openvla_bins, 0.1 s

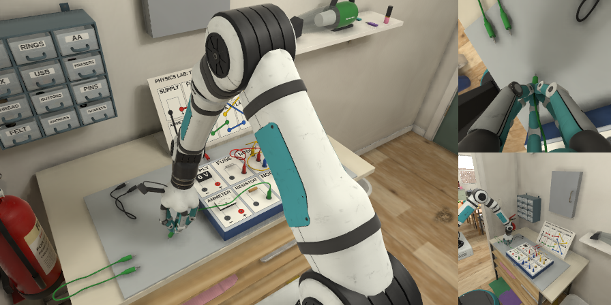R -150 205 935, -20 85 49, 74 -20 64, 2, tips 0 -9 147, 8 -2 146, 4 7 146, -6 7 147, -9 -3 147. Base. Camera 811, 1 -77 -63

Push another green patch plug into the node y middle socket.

127 129 128 130 130 125 0 128 130 127 127 128 127 128 126 127 130 127 127 130 129 127 128 128 128
